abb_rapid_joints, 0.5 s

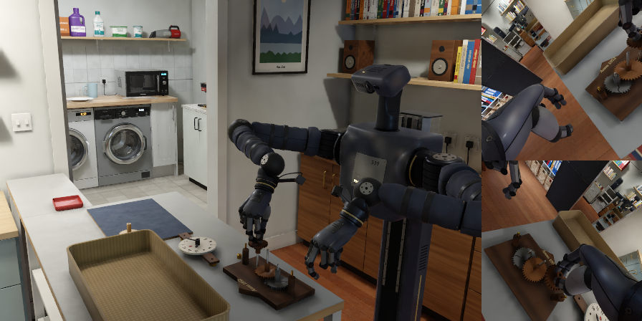R joints 99 36 -101 116 61 -62 65, 515 -48 126, 0 0 -100, 91 42 0, 6, tips 15 35 124, 24 56 126, 6 56 126, -10 41 59, -21 41 54. L joints 83 61 -81 127 57 -74 59, 494 203 131, 1 1 -100, -99 16 -1, 41, tips 16 -19 125, 24 -75 126, 7 -75 126, -10 -41 66, -21 -39 60. Torso joints 635. Base. Camera 1219 914 666, -54 -81 -25, -83 55 1
T_ROB_R: MoveAbsJ [99.4,36.1,-100.7,115.6,61.3,-62.4,64.7], vmax, fine, tool0;
T_ROB_R: g_MoveTo 5.8;
T_ROB_R: Set_thumb [15.4,35.1,124.5];
T_ROB_R: Set_index [23.9,56.2,125.9];
T_ROB_R: Set_middle [6.1,55.7,125.7];
T_ROB_R: Set_ring [-10.2,40.9,59.0];
T_ROB_R: Set_little [-21.5,40.6,53.5];
T_ROB_L: MoveAbsJ [83.3,61.5,-81.2,127.0,57.4,-74.0,59.3], vmax, fine, tool0;
T_ROB_L: g_MoveTo 41.2;
T_ROB_L: Set_thumb [15.5,-18.8,124.7];
T_ROB_L: Set_index [23.7,-75.0,125.8];
T_ROB_L: Set_middle [6.6,-75.0,125.6];
T_ROB_L: Set_ring [-9.9,-40.7,66.2];
T_ROB_L: Set_little [-21.2,-38.7,59.7];
Set_torso [635.2];
Set_base [0.0,0.0,0.0];

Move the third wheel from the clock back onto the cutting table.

T_ROB_R: MoveAbsJ [104.0,42.1,-98.7,119.5,66.2,-66.7,64.8], vmax, fine, tool0;
T_ROB_R: g_MoveTo 0.0;
T_ROB_R: Set_thumb [15.4,42.3,122.4];
T_ROB_R: Set_index [23.0,52.3,124.6];
T_ROB_R: Set_middle [5.9,50.8,123.8];
T_ROB_R: Set_ring [-10.5,41.2,59.0];
T_ROB_R: Set_little [-21.0,40.6,53.4];
T_ROB_L: MoveAbsJ [84.2,55.7,-81.8,126.0,56.7,-76.1,62.0], vmax, fine, tool0;
T_ROB_L: g_MoveTo 41.6;
T_ROB_L: Set_thumb [15.7,-18.7,124.7];
T_ROB_L: Set_index [23.7,-75.1,125.8];
T_ROB_L: Set_middle [6.5,-75.3,125.6];
T_ROB_L: Set_ring [-9.9,-40.8,66.0];
T_ROB_L: Set_little [-20.9,-38.8,59.7];
